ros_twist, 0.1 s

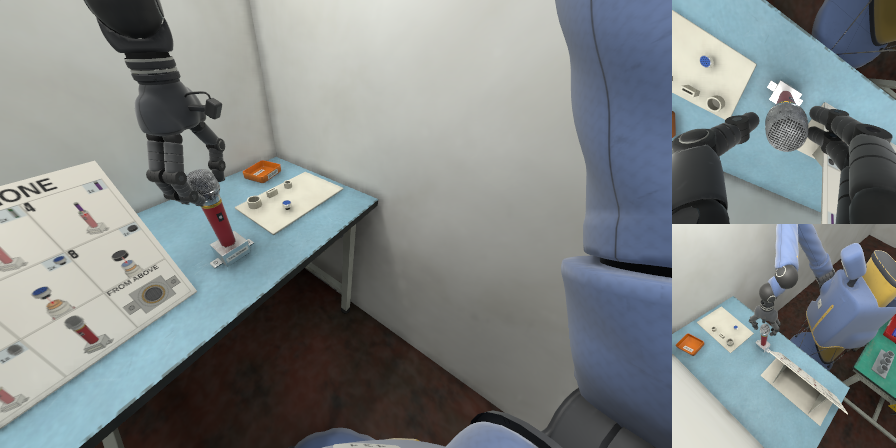R 577 171 964, 1 0 -100, -93 37 -1, 65, tips 0 -45 176, 15 43 178, -15 43 178. Base. Camera 139 -17 1195, 75 -14 -65, -18 -98 0

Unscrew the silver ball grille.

twist: {linear: {x: -0.006, y: -0.001, z: 0.003}, angular: {x: 0.01, y: 0.00, z: -1.65}}
gripper: {position: 0.066}
thumb: {thumb_x: 0.000, thumb_y: 0.000, thumb_z: 0.000}
index: {index_x: 0.000, index_y: 0.000, index_z: 0.000}
middle: {middle_x: 0.000, middle_y: 0.000, middle_z: 0.000}
cmd_vel: {linear: {x: 0.000, y: 0.000}, angular: {z: 0.00}}
